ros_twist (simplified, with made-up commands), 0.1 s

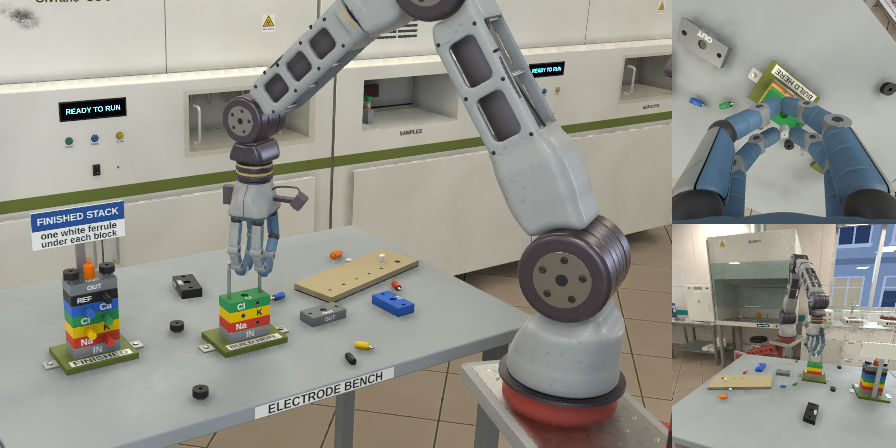R 662 -367 140, -1 0 -100, 52 85 -1, 0, tips 18 -9 146, 18 4 147, -18 12 147, -18 -12 147. Base. Camera 899 1036 699, -24 -91 -32, -97 25 3

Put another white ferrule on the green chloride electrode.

twist: {linear: {x: 0.008, y: -0.004, z: -0.058}, angular: {x: 0.00, y: 0.00, z: 0.00}}
gripper: {position: 0.000}
thumb: {thumb_x: 0.000, thumb_y: 0.000, thumb_z: 0.000}
index: {index_x: 0.000, index_y: 0.000, index_z: 0.000}
middle: {middle_x: 0.000, middle_y: 0.000, middle_z: 0.000}
ring: {ring_x: 0.000, ring_y: 0.000, ring_z: 0.000}
cmd_vel: {linear: {x: 0.000, y: 0.000}, angular: {z: 0.00}}
